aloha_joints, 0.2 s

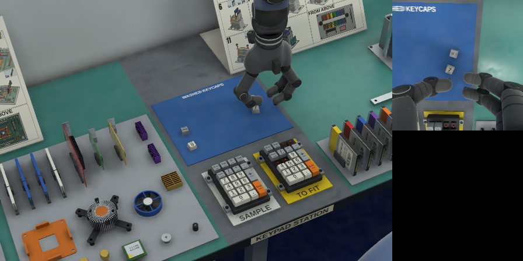R joints 112 15 -126 93 -59 19 -108, 809 -34 890, -1 0 -100, 7 -100 0, 18, tips 0 -21 158, 15 19 160, -15 20 160. Torso joints 655. Camera -237 438 1964, 67 -19 -72, -31 -95 -3
[1.949, 0.266, -2.201, 1.632, -1.033, 0.340, -1.876, 0.12, 0.000, -0.021, 0.158, 0.015, 0.019, 0.160, -0.015, 0.020, 0.160, 0.655]

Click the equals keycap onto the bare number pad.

[1.916, 0.228, -2.210, 1.515, -1.029, 0.358, -1.884, 0.12, 0.000, -0.022, 0.159, 0.015, 0.019, 0.160, -0.015, 0.020, 0.160, 0.656]
